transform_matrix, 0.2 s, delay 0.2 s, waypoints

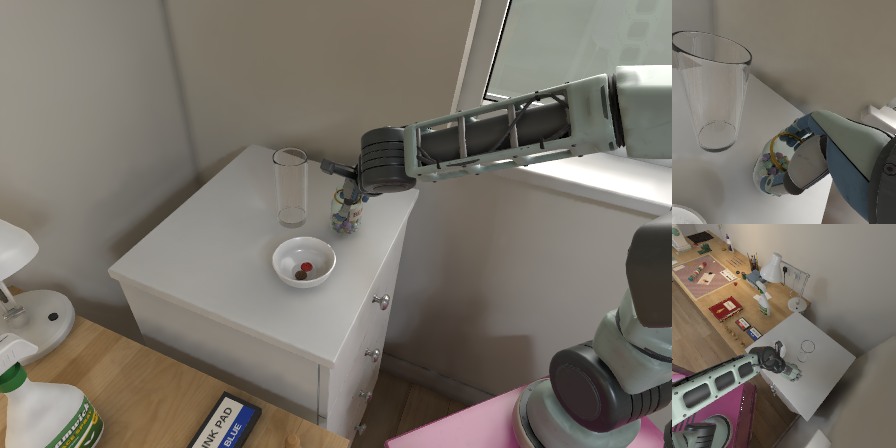R 681 230 944, 15 27 -95, 87 -50 0, 51, tips 13 8 105, 18 71 105, 3 73 105, -11 69 102, -23 67 92. Camera 86 501 1465, 69 -30 -66, -37 -93 4
matrix: 0.473 0.868 0.153 0.681 0.826 -0.497 0.267 0.230 0.307 0.000 -0.952 0.944; gripper: 0.051; thumb: 0.013 0.008 0.105; index: 0.018 0.071 0.105; middle: 0.003 0.073 0.105; ring: -0.011 0.069 0.102; little: -0.023 0.067 0.092

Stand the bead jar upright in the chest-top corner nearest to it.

matrix: 0.472 0.868 0.152 0.679 0.826 -0.496 0.267 0.231 0.308 0.000 -0.952 0.971; gripper: 0.037; thumb: 0.014 0.029 0.101; index: 0.017 0.059 0.104; middle: 0.003 0.063 0.104; ring: -0.010 0.066 0.102
